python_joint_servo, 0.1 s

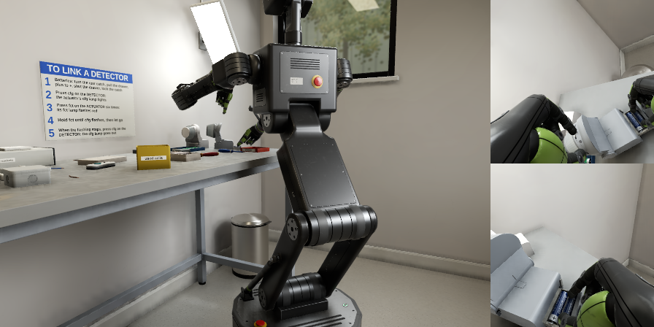R joints 73 25 -103 102 11 -51 142, 526 50 880, 19 68 -70, 96 -27 0, 12, tips 16 27 124, 15 66 126, 7 44 75, -10 40 66, -21 39 59. L joints 70 31 -53 112 43 -105 39, 511 132 1048, 5 22 -97, -97 25 0, 12, tips 15 -28 124, 15 -66 125, 7 -43 74, -10 -40 66, -22 -39 59. Torso joints 427. Base. Camera -1177 633 988, 93 -34 -12, -34 -94 -1
right.servo_j([1.277, 0.443, -1.799, 1.777, 0.198, -0.892, 2.484])
right.gripper.move(0.012)
right.move_thumb(0.016, 0.027, 0.124)
right.move_index(0.015, 0.066, 0.126)
right.move_middle(0.007, 0.044, 0.075)
right.move_ring(-0.010, 0.040, 0.066)
right.move_little(-0.021, 0.039, 0.059)
left.servo_j([1.220, 0.538, -0.932, 1.949, 0.752, -1.826, 0.683])
left.gripper.move(0.012)
left.move_thumb(0.015, -0.028, 0.124)
left.move_index(0.015, -0.066, 0.125)
left.move_middle(0.007, -0.043, 0.074)
left.move_ring(-0.010, -0.040, 0.066)
left.move_little(-0.022, -0.039, 0.059)
torso.move(0.427)
base.move(0.000, 0.000, 0.000)

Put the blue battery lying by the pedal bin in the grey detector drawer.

right.servo_j([1.288, 0.442, -1.807, 1.781, 0.205, -0.896, 2.490])
right.gripper.move(0.013)
right.move_thumb(0.015, 0.028, 0.124)
right.move_index(0.014, 0.067, 0.125)
right.move_little(-0.020, 0.039, 0.060)
left.servo_j([1.219, 0.538, -0.933, 1.949, 0.751, -1.825, 0.683])
left.move_thumb(0.016, -0.027, 0.124)
left.move_index(0.016, -0.065, 0.125)
left.move_middle(0.007, -0.044, 0.074)
left.move_ring(-0.010, -0.040, 0.065)
left.move_little(-0.021, -0.039, 0.059)
